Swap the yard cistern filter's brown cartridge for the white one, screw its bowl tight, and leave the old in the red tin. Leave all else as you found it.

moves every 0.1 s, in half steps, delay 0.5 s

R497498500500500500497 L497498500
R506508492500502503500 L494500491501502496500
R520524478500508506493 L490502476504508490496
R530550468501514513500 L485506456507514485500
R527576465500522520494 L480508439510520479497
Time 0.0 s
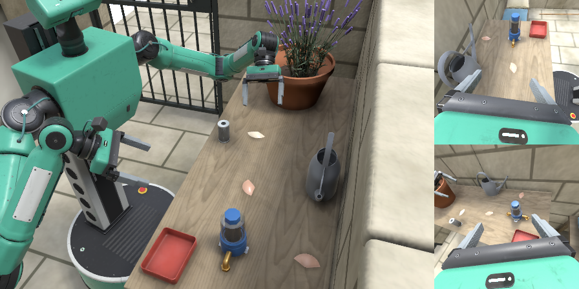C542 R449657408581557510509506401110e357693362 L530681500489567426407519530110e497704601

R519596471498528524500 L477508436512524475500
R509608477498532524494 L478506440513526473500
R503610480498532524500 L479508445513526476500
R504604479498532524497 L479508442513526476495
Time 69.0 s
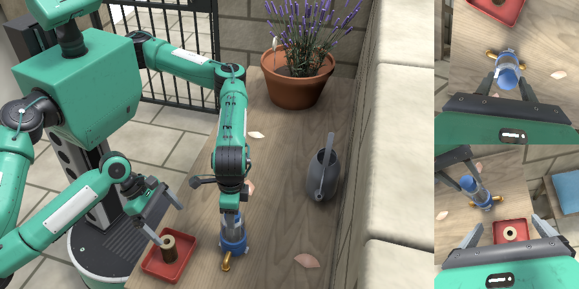C542 R459700394554581478464499407110e356685358 L501707404500600500497500600057e502655496

L500498500500500500490
L499498501499508501490
L499498501500546500490e499496501
L499498501500588500500
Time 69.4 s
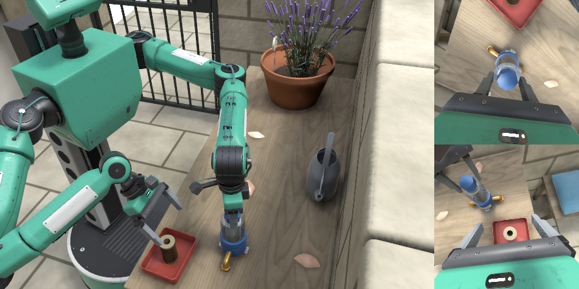C542 R459700394554581478464499407110e356685358 L501707404500600500492500600046e503655497

L499498501500612500500
L499498501500618500500e497500494
L500498500501618501500
L499498501501618501500
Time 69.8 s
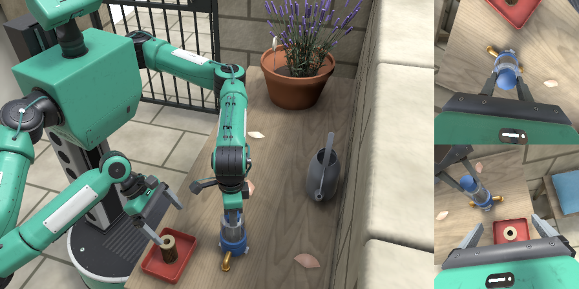C542 R459700394554581478464499407110e356685358 L501707404500600500498499600044e503655497

L499498501501618501500e496496493
L499498501500618500500
L499498501500618500500
L500498500501618501500
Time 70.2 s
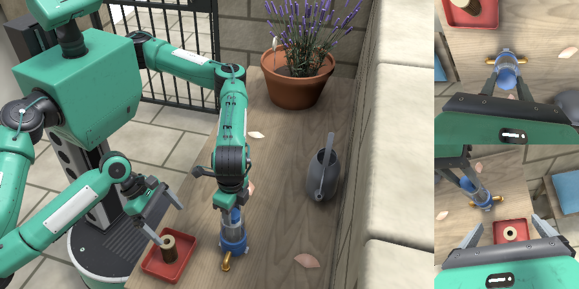C542 R459700394554581478464499407110e356685358 L501707404500600500569500573044e503655497

L500498500501618501500e494498491
L499498501501616501500
L499498501501616501500
L499498501501618501500e497500494
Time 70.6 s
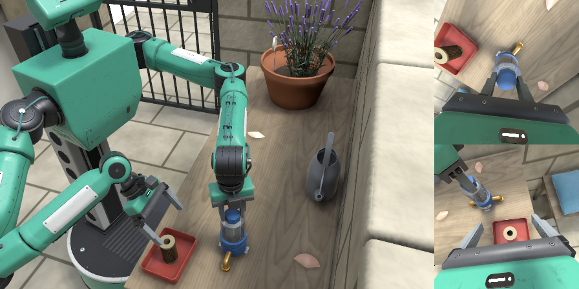C542 R459700394554581478464499407110e356685358 L501708404500600500600500498044e503654497

L499498501503618500500
L499498501503618500500
L499498501504618501500e493496490
L499498501506618500500
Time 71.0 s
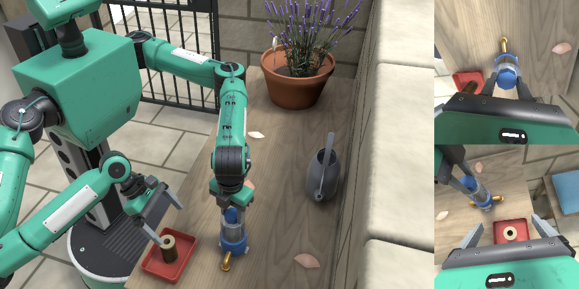C542 R459700394554581478464499407110e356685358 L501708404500600500566500425044e503654497

L499498501504618499500
L499498501503618497500
L499498501503618497500e494494491
L499498501503610497500
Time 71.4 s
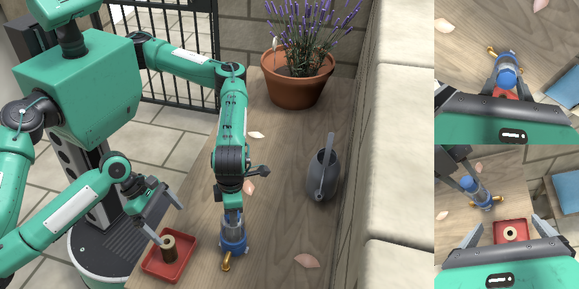C542 R459700394554581478464499407110e356685358 L501708404500600499488499401044e503654497

L499498501503570497500
L499498501501528496500
hold
hold
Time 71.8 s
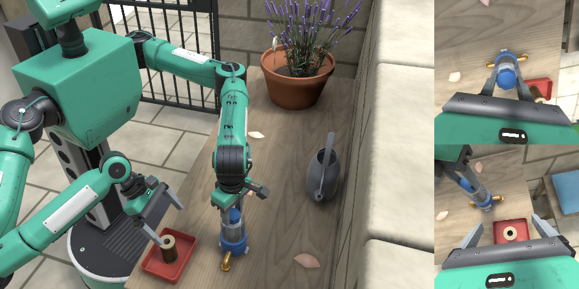C542 R459700394554581478464499407110e356685358 L501708404499600499418498442044e503654497

L500498500500500497513
hold
hold
hold
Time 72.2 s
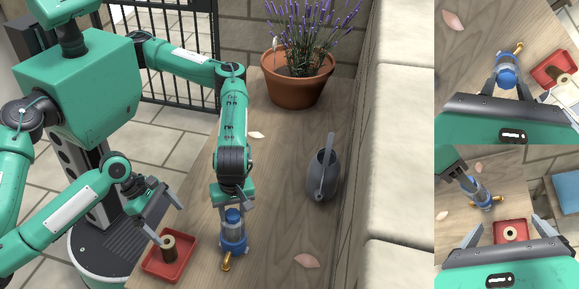C542 R459700394554581478464499407110e356685358 L501708404498600500402498480044e503654497

L499498504500492497500
L499498504499454499500
L500498503499412499500
L500498503499388499500e497498497
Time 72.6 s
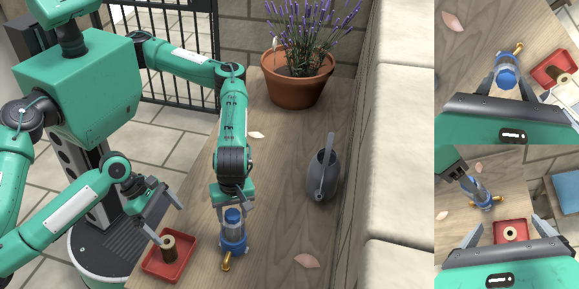C542 R459700394554581478464499407110e356685358 L501708404499600500402499481057e502654496

L500498503499384499500
L500496503499384499500
L499498504499384501500e497504494
L500498503497384500500
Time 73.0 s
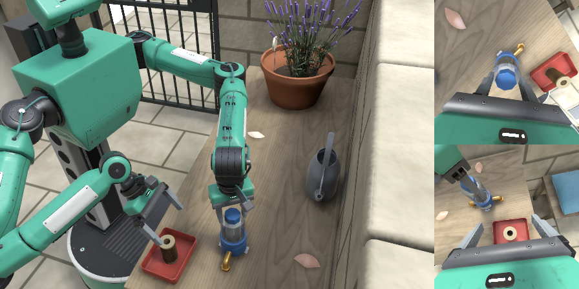C542 R459700394554581478464499407110e356685358 L501708404500600500408500460057e503654497

L500498503499384499500
L497498503500384500500e496502499
L497498503500384500500
L500498503499384499500
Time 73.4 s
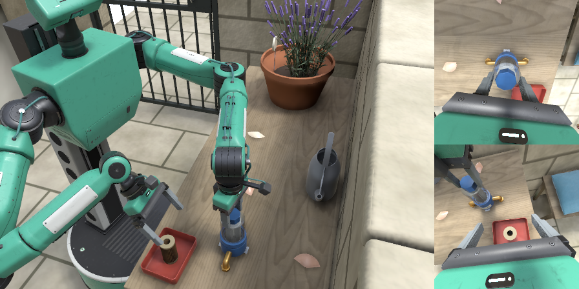C542 R459700394554581478464499407110e356685358 L501708404500600500468500405057e502654496

L500498503499384499500e497502497
L500498503497382500500
L500496503497382500500
L500498503499384499500e496502493
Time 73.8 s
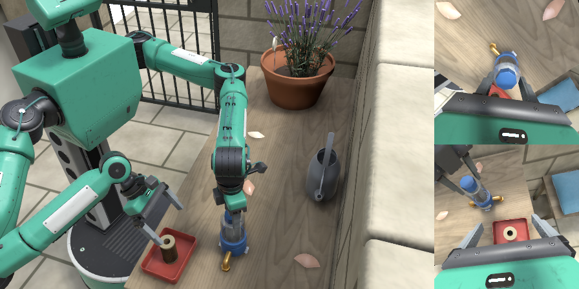C542 R459700394554581478464499407110e356685358 L501708404500600500548500412057e502654496

L500498503500386500500
L497498503497384500500e499500496
L497500503497384500500
L500498503499384499500
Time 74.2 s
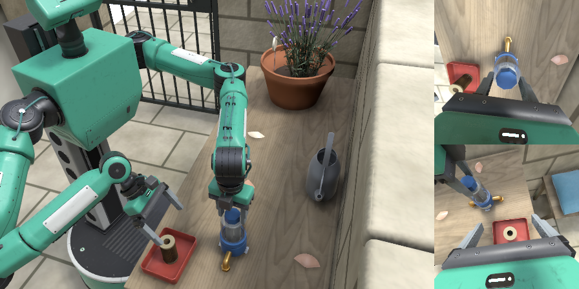C542 R459700394554581478464499407110e356685358 L501708404500600500597500477057e503655497

L500496503500384500500e496500499
L500498503499384501500
L500498503497392500500
L499500504499428499500
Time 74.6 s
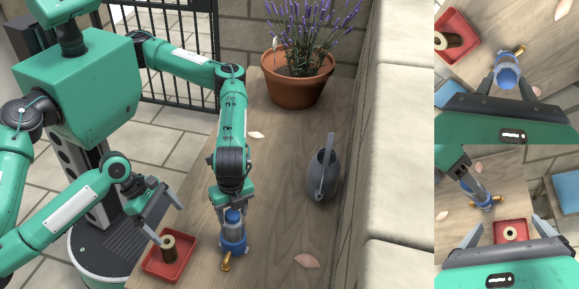C542 R459701394554581478464499407110e356685358 L501708404500600500583500556057e503655497

hold
L499498501500496500500
L500498503500500500460
L500498503500500500460
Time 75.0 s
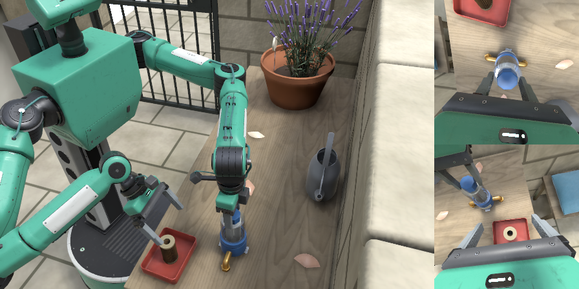C542 R459700394554581478464499407110e356685358 L501708404500600500514500599057e503656497

L500498503500500500460
L500498500499502501490
L500498500500508500490
L500498500500546500490e497494500
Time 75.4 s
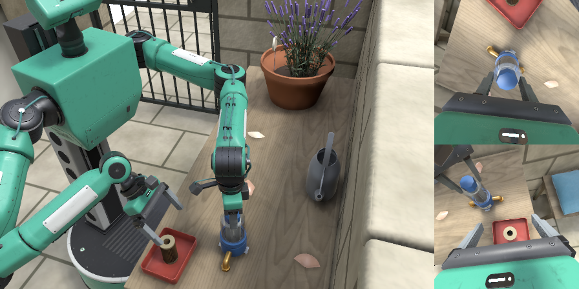C542 R459700394554581478464499407110e356685358 L501708404500600500493500600055e502656497

L500498500500588500500
L500498500500612500500
L500498500500618500500e497500497
L500498500501618501500
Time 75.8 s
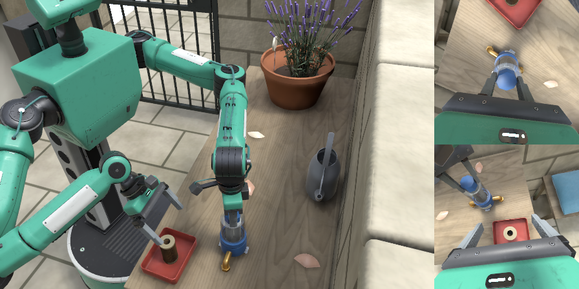C542 R459700395554581478464499407110e356685358 L501708404499600500493500600044e502656496

L500498500501618501500
L500498500500618500500e497494494
L500498500500618500500
L500498500500618500500
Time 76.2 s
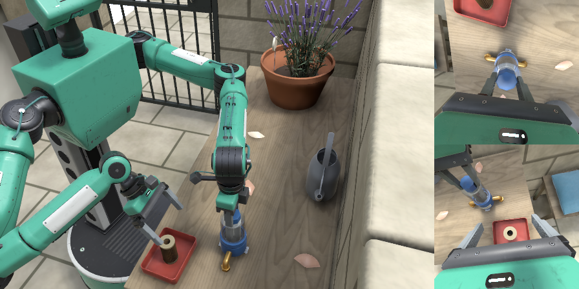C542 R459700395554581478464499407110e356685358 L501708405500600500552500586044e503655497

L500498500500616500500
L499498499500618500500e496498493
L499498499500618500500
L497498500501618501500
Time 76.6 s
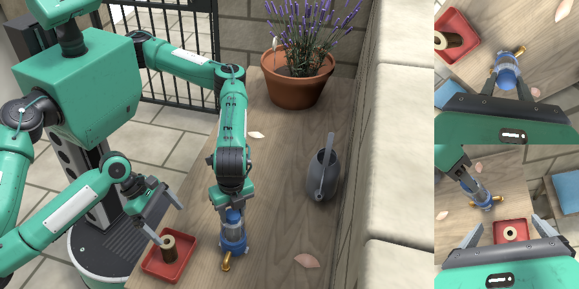C542 R459700394554581478464499407110e356685358 L501708405500600500598500519044e503654497

L499498501501618501500e497498494
L499498501501618501500
L499498501503618503500
L499498501504618501500
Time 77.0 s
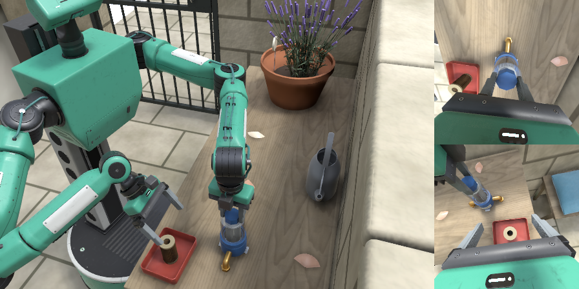C542 R459700395554581478464499407110e356685358 L501708405500600500581500441044e503654497

L499498501503618500500e494500491
L499498501504618499500
L499498501504614499500
L499498501504598499500e492496489
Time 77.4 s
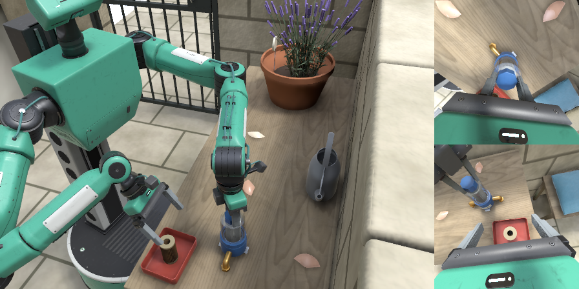C542 R459700394554581478464499407110e356685358 L501708404501600499511499401044e503655497

L499498501503574497500
L499498501499546499500
hold
L497498503500510500500
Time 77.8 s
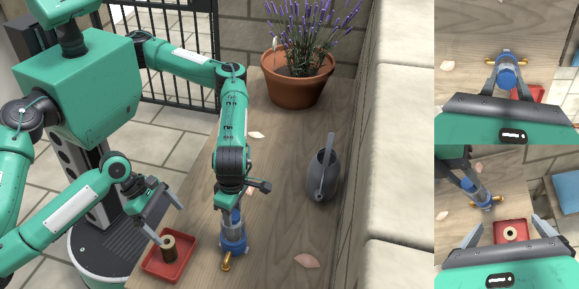C542 R459700394554581478464499407110e356685358 L501709404499600499435499424044e503655497

hold
L497498503500508500522
hold
hold
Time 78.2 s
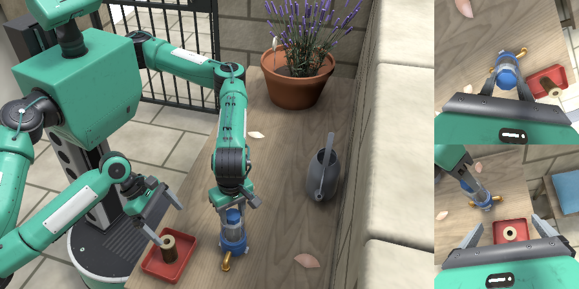C542 R459700394554581478464499407110e356685358 L501708404500600500410500456045e503654497

L500498503500502500500
L501494504500500500513
L501472504
L499448504500500500517
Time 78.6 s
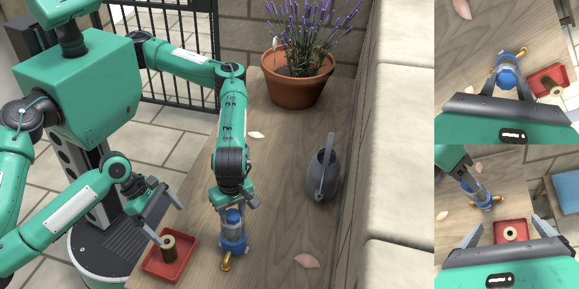C542 R459700394554581478464499407110e356685358 L501708404500600500409500458059e503654497

L496432510494498497500
L491430517487494496504e519466529
L491444523477488491500e532468550
L490462524470484487504e536486557
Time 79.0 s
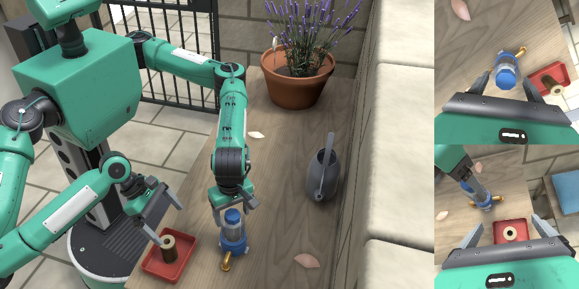C542 R459700394554581478464499407110e356685358 L501708404500600500409500459079e503653497

L490474524468482487500e536496563
L488476525466482488504
L488478525466482491500
L487478524468484493500
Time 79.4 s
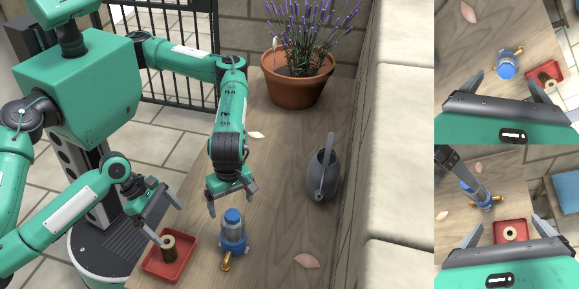C542 R459700394554581478464499407110e356685358 L500695406503600494410500456100e507646503

L490482521475488494500
L491486517482492496500
L494492508490494498500
hold
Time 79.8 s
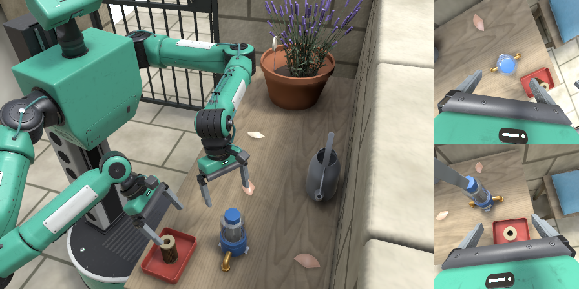C542 R459700394554581478464499407110e356685358 L498689411515595472416497445108e514645516

L500500503500500500500
L500498503
hold
hold
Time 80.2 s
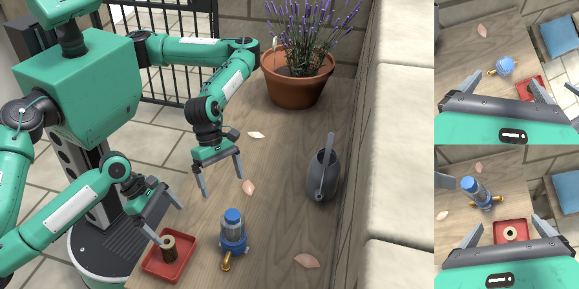C542 R459700394554581478464499407110e356685358 L496686414521588458421490439108e517646523

hold
hold
hold
hold
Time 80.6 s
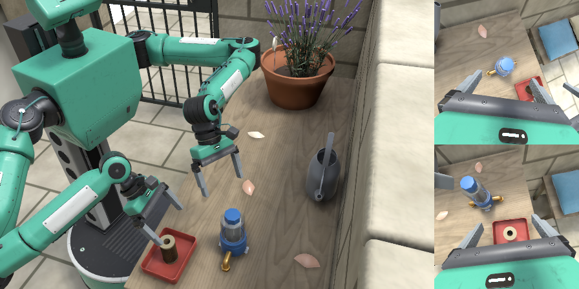C542 R459700394554581478464499407110e356685358 L496686414521588458421490439108e517646523

hold
hold
hold
hold
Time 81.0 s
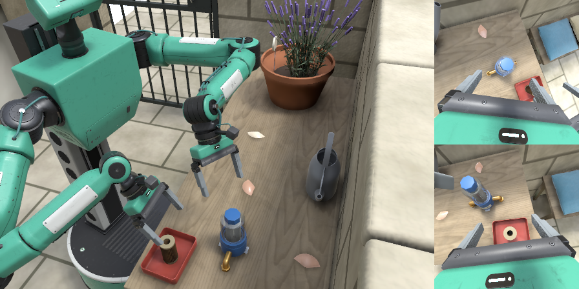C542 R459700394554581478464499407110e356685358 L496686414521588458421490439108e517646523

hold
hold
hold
